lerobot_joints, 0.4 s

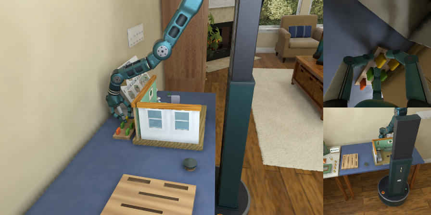R joints -15 26 43 -7 -48 -162, 478 107 35, -31 -1 -95, -95 -2 31, 39, tips 0 -18 152, 29 17 153, -29 17 153. Torso joints 838. Base. Camera -1 1113 631, 22 -87 -44, -97 -23 -5
{"j1.pos": -14.9, "j2.pos": 26.5, "j3.pos": 42.7, "j4.pos": -7.1, "j5.pos": -47.8, "j6.pos": -162.4, "grip.pos": 27, "thumb_x.pos": 0.0, "thumb_y.pos": -17.8, "thumb_z.pos": 152.4, "index_x.pos": 28.7, "index_y.pos": 16.5, "index_z.pos": 152.7, "middle_x.pos": -28.6, "middle_y.pos": 16.5, "middle_z.pos": 152.7, "t1.pos": 837.9, "forward.pos": 0.0, "left.pos": 0.0, "turn_left.pos": 0.0}

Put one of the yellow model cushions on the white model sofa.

{"j1.pos": -14.9, "j2.pos": 26.5, "j3.pos": 42.7, "j4.pos": -7.1, "j5.pos": -47.8, "j6.pos": -162.4, "grip.pos": 20, "thumb_x.pos": 0.0, "thumb_y.pos": -17.7, "thumb_z.pos": 152.3, "index_x.pos": 21.6, "index_y.pos": 12.8, "index_z.pos": 153.5, "middle_x.pos": -21.5, "middle_y.pos": 12.7, "middle_z.pos": 153.5, "t1.pos": 837.9, "forward.pos": 0.0, "left.pos": 0.0, "turn_left.pos": 0.0}
